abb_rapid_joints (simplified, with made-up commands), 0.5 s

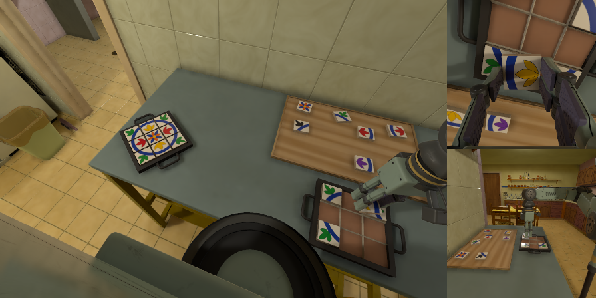R joints 109 105 -80 127 108 -88 5, 499 -248 66, 0 0 -100, -25 97 0, 47. Torso joints 591. Base. Head 20 55. Camera 224 25 512, 54 20 -82, 35 -94 0
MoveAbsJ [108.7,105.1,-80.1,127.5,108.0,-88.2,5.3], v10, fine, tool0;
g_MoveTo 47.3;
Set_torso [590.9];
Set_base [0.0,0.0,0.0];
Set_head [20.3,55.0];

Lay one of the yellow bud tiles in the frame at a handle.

MoveAbsJ [117.8,104.4,-81.3,129.1,106.7,-87.3,13.2], v150, fine, tool0;
g_MoveTo 37.4;
